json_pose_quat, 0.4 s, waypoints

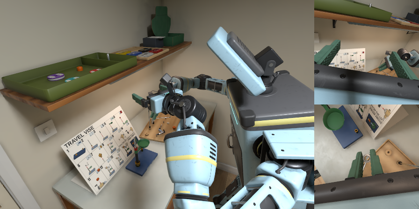R 531 -228 198, 35 40 -85, 77 -63 2, 16. L 450 105 526, 73 -67 -7, -68 -74 1, 110. Base. Camera 294 649 782, 20 -85 -48, -98 -21 -4
{"right": {"position": [0.531, -0.228, 0.198], "rotation": [0.111, -0.868, -0.414, -0.252], "gripper": 0.016}, "left": {"position": [0.450, 0.105, 0.526], "rotation": [0.250, 0.683, -0.262, 0.634], "gripper": 0.110}, "base": [0.000, 0.000, 0.000]}

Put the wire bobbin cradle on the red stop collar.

{"right": {"position": [0.545, -0.071, 0.244], "rotation": [0.132, -0.832, -0.485, -0.233], "gripper": 0.000}, "left": {"rotation": [0.250, 0.683, -0.263, 0.634]}}
